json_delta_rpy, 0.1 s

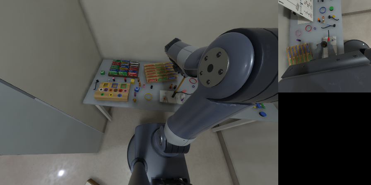R 421 -147 313, 5 -60 -80, -100 -9 0, 20. Base. Camera 10 153 742, 54 -1 -84, -1 -100 0

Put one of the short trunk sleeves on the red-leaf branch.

{"arm": {"position": {"x": 0.7, "y": 0.1, "z": -11.9}, "grip": 0.12}}
